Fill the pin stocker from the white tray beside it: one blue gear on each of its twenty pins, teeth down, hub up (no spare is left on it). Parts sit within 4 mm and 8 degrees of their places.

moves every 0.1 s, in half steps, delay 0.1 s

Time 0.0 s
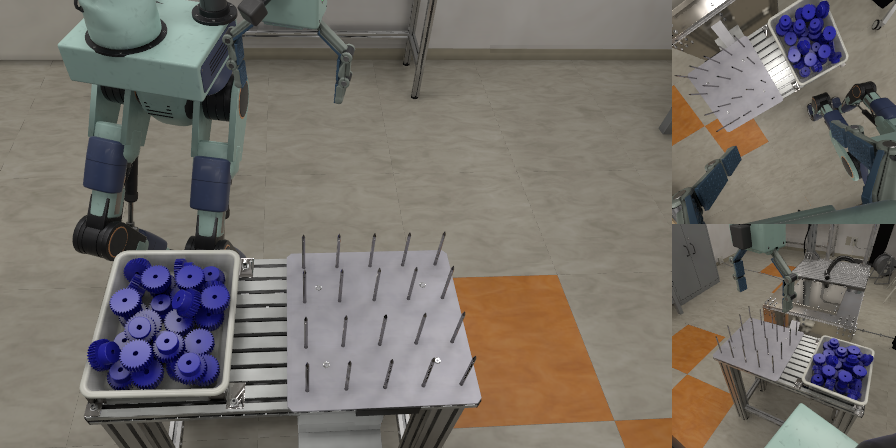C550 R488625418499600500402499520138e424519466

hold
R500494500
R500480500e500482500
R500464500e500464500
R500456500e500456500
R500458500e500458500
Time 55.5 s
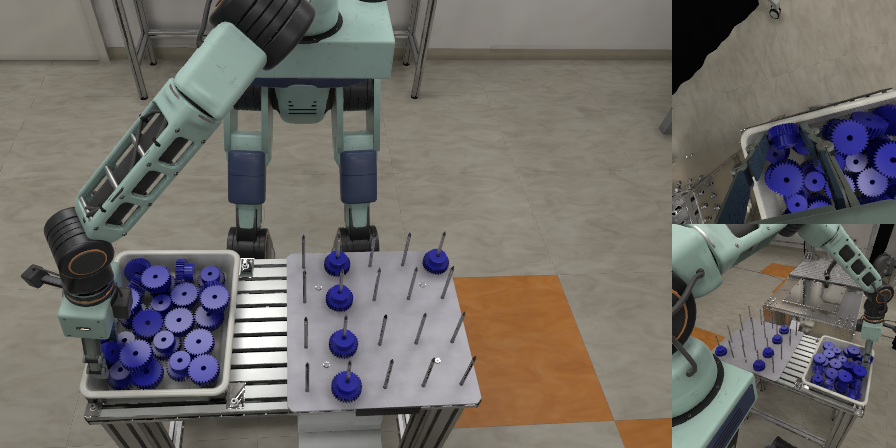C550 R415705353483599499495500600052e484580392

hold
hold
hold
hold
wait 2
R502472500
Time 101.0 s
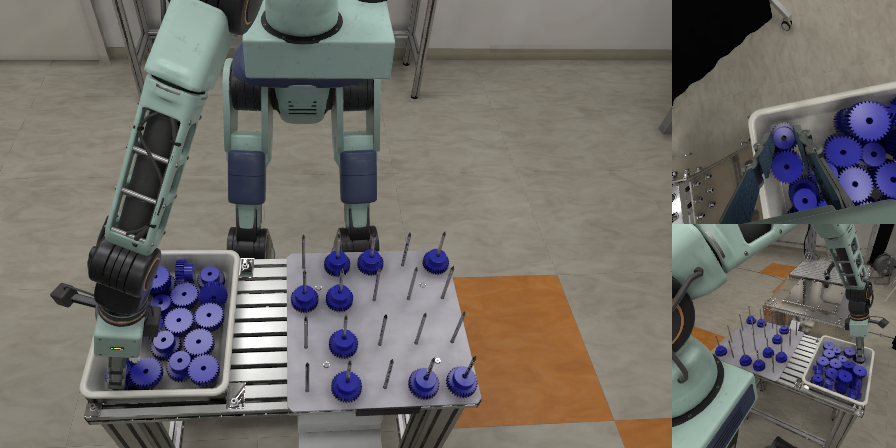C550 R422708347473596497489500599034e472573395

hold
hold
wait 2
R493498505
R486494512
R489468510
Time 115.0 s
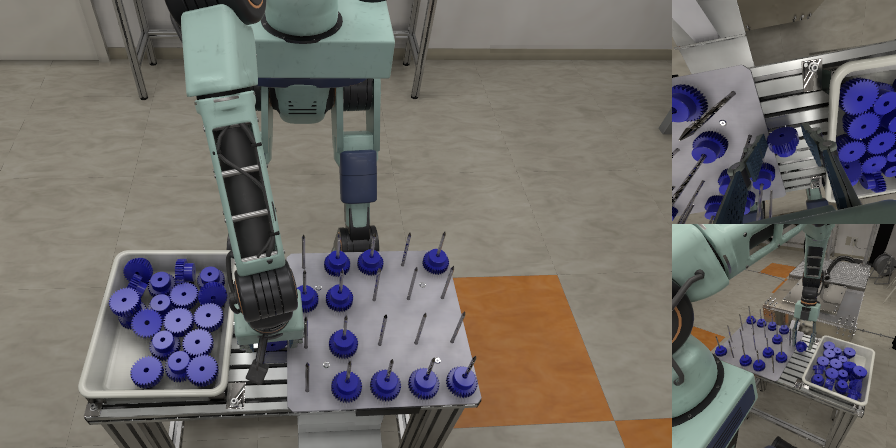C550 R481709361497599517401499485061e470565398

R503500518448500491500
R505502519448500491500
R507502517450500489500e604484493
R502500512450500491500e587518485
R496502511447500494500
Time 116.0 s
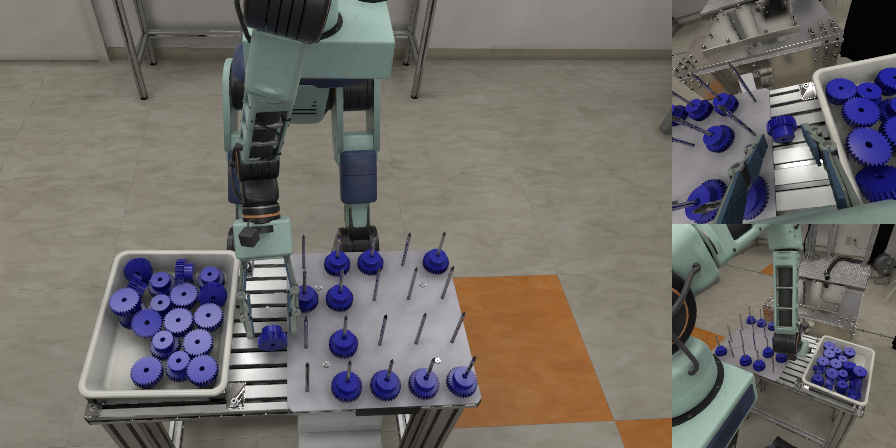C550 R481710370511569428401500485061e489582392

R502504502481500497500
R502504502492500497500
R502502500
hold
hold
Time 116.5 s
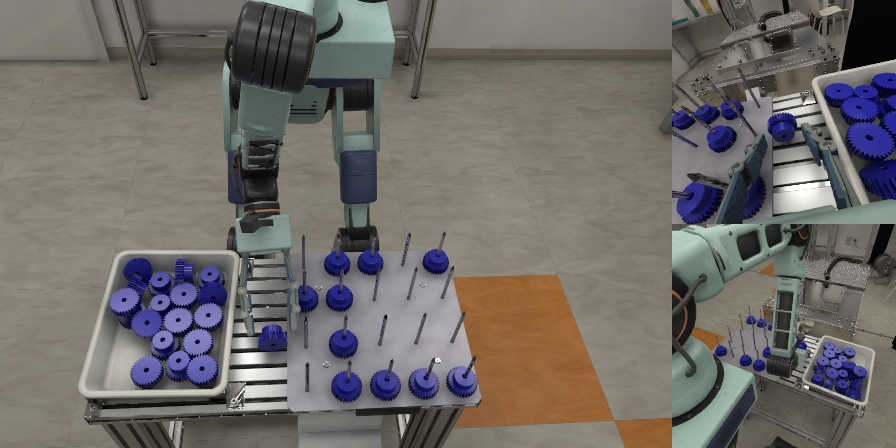C550 R481711371512559420401501485061e487590391

hold
R500500498
R499500496500500500463
hold
hold
hold
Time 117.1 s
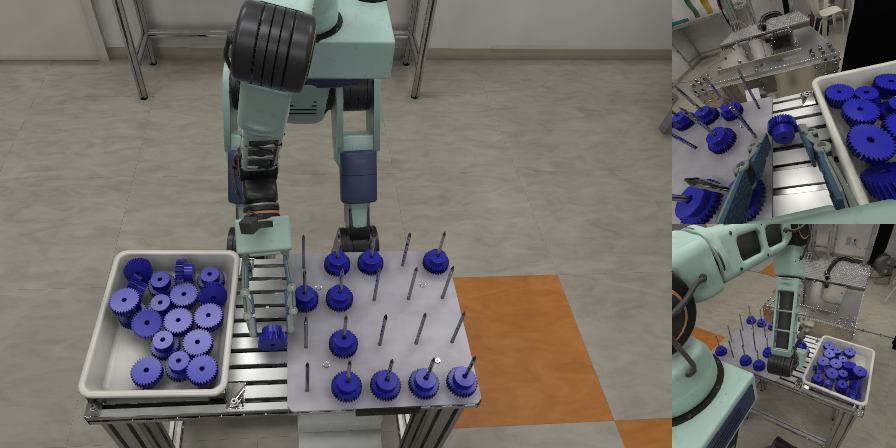C550 R481711370513559420401501485038e487589391

hold
hold
hold
hold
R500472498512500502500
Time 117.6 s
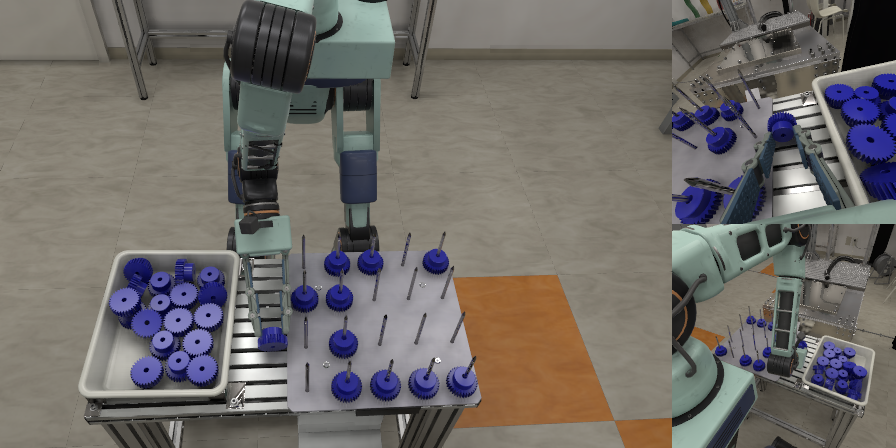C550 R481711370512559420401501485033e487589391

R501444496527500502500e533374517
R505424495537502505500e552332539
R508414497541504506500e552316565
R515410504544506510500
R528414514546508513500
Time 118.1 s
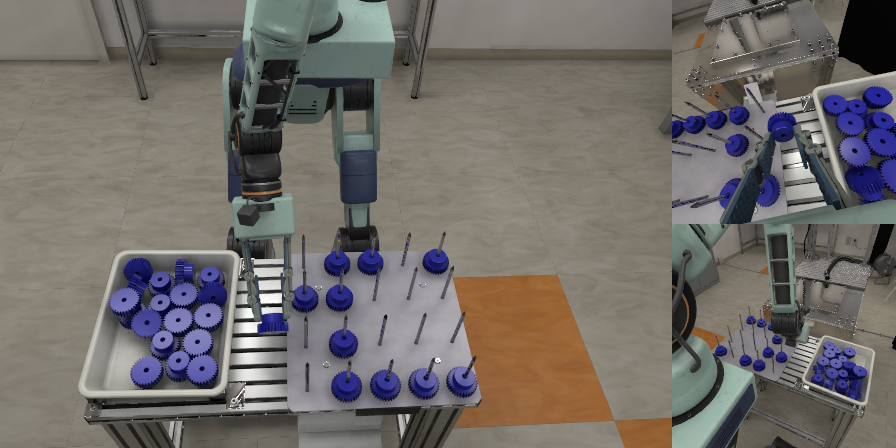C550 R482693369508580440401500487033e495556399

R548420525551508515500
R570432538551506517500
R584446548551504515500
R593460553550504511500
R595472555550502507500
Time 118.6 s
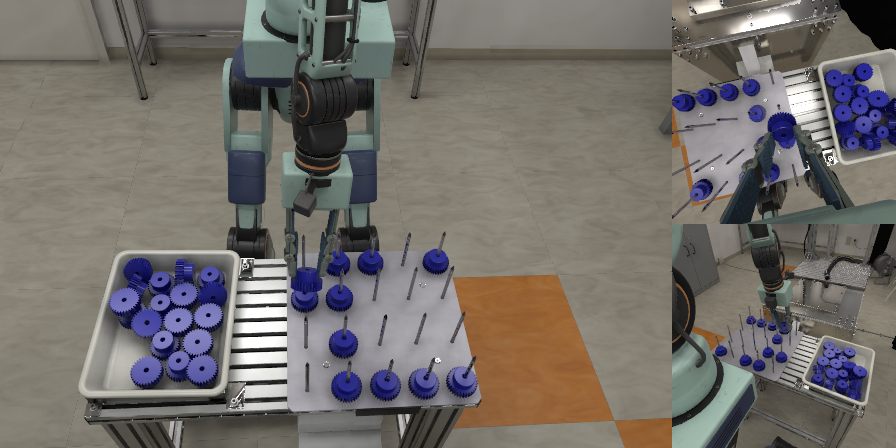C550 R501674380491599487401490491033e503524426

R600482560551502503500
R602492560552502496500
R602500560553504492500
R600508560553506490500
R598516558551506492500
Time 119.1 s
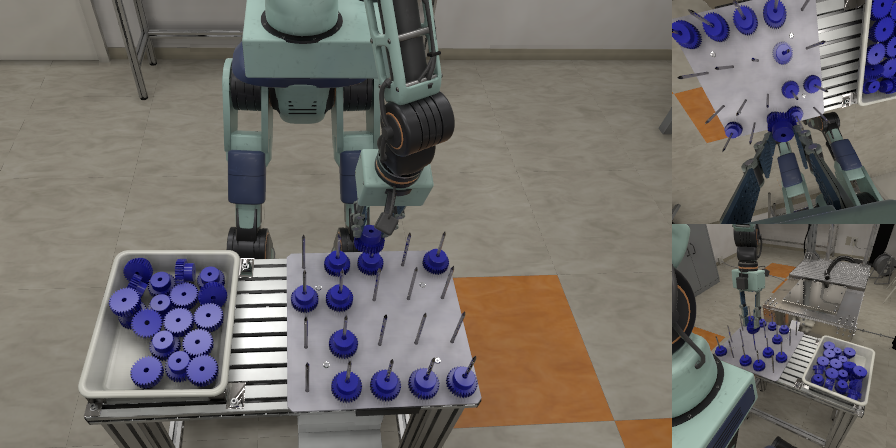C550 R527672396493594534401495491033e506534416

R586522552546506493500
R564534539532504497500
R538538525520504499500
R518526512
R504512501
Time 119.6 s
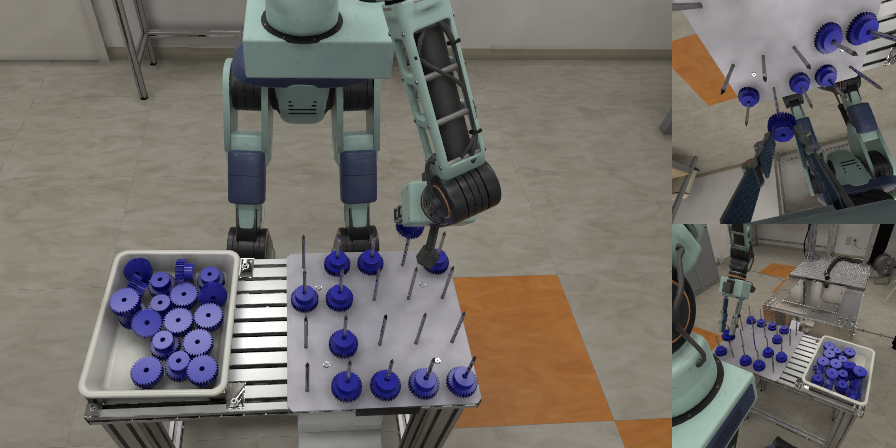C550 R542679405495581558400499494033e512551405

hold
R500502500
hold
R500500500
R500500502496500499500
R499500504490500497500
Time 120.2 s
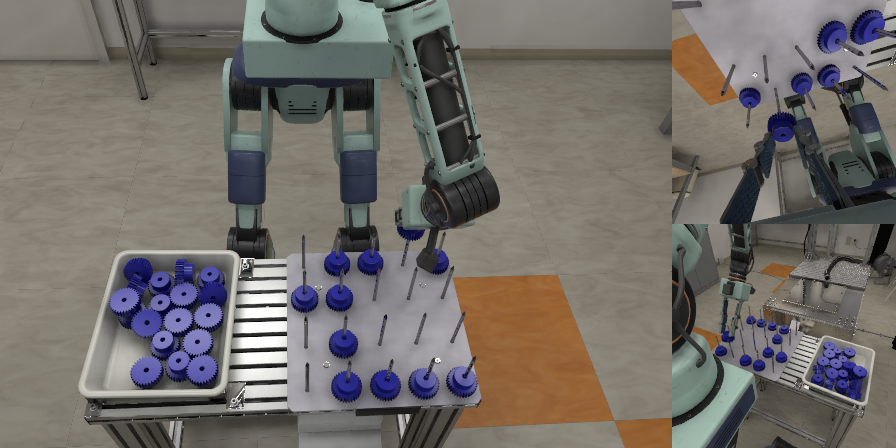C550 R542680405496582557400499494033e511550405

R499498504484500498500
R499500506479500497500
R501506506482500499500
R500520502
R500540500498500500500
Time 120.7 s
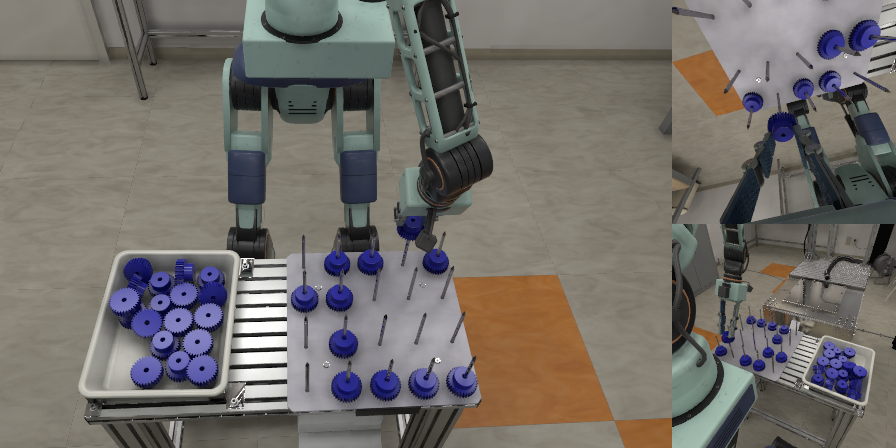C550 R542681407498590544400501494033e512544410

R500564500
R500580500
R500586500
R500580500
R500558500
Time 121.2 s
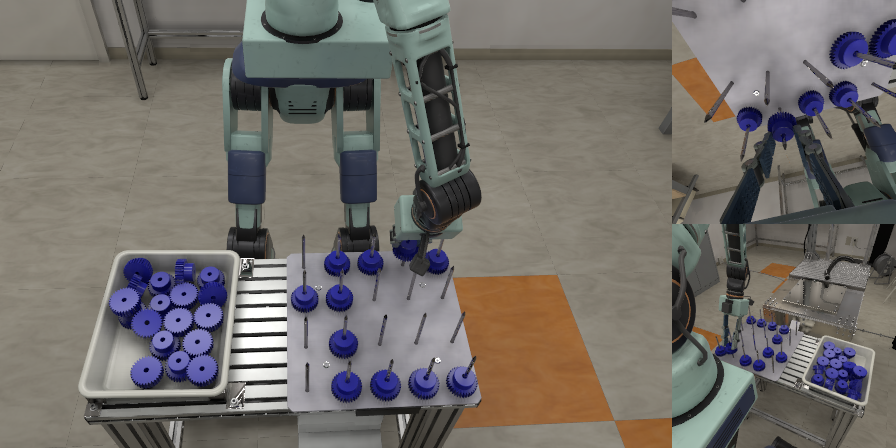C550 R542701407497589545400500494033e516560402

R500532500498500498510
hold
R500502500
hold
hold
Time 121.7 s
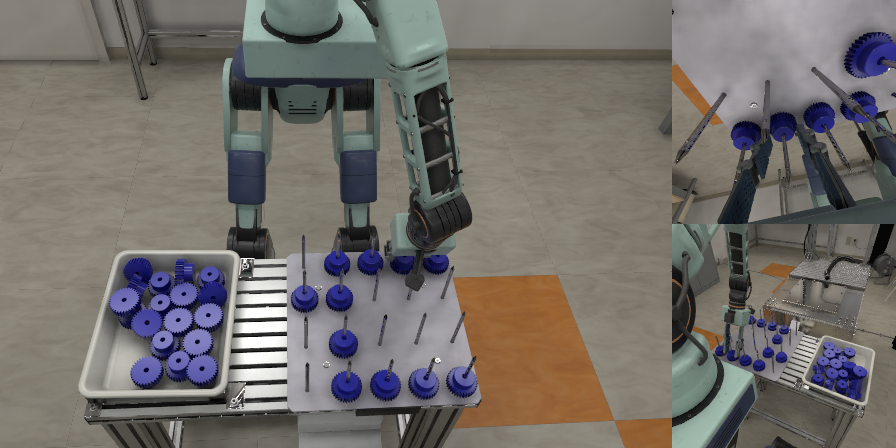C550 R542707407498590544400501494043e517563400

hold
R500470500
R498438498
R492408497500502500500
R481388497502508498513
R458388492505520495500
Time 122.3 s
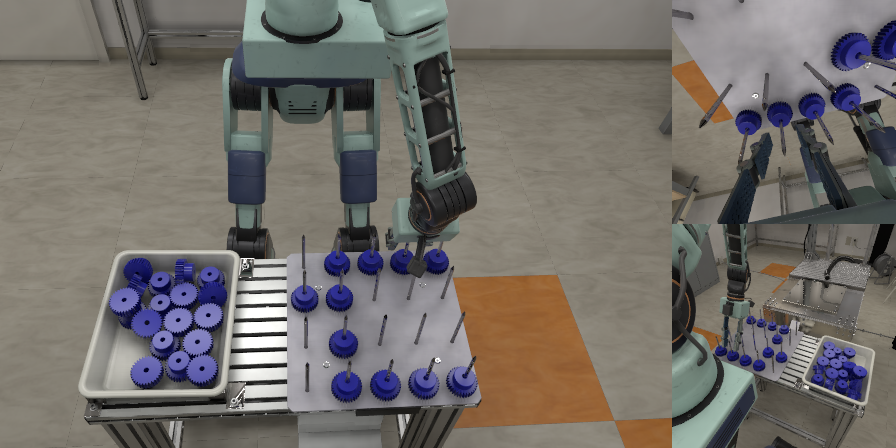C550 R541691406499590543400501495043e511547407

R429404486507530493500
R404432480509542491500
R386458478510552486500
R375484476512556486500
R375502476510556486500
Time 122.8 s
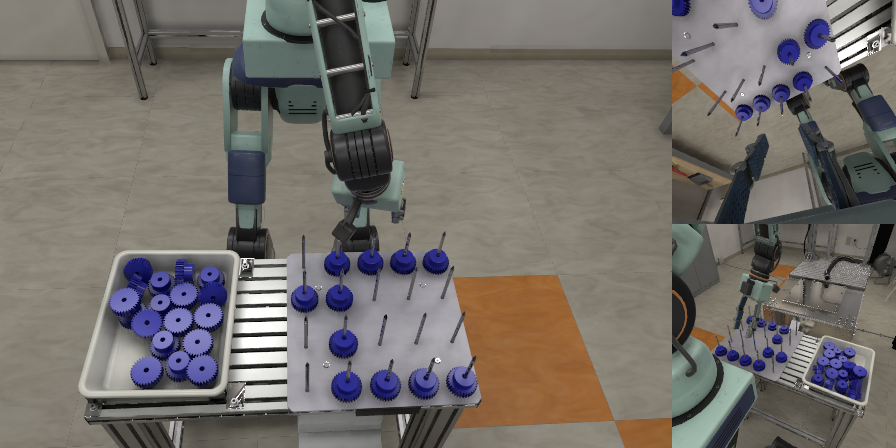C550 R521672402520587545404509527056e488535413

R375510478510556486500e374524510
R373512478508556487500
R376514480508556487500
R380518479508556487500
R378522480508556487500
